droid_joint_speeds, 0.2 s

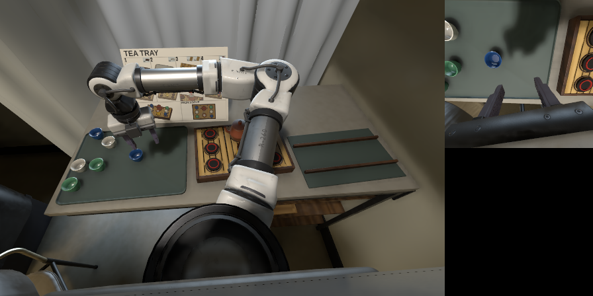R joints 28 99 -85 118 -80 90 -106, 606 223 147, 0 0 -100, 28 -96 0, 60. Torso joints 625. Base. Camera 242 -5 606, 58 -4 -82, -6 -100 0

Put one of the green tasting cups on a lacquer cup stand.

[-0.63, -0.02, -0.12, -0.24, -0.07, -0.09, 0.35, 0.45, 0.011, 0.000, 0.000, 0.00]
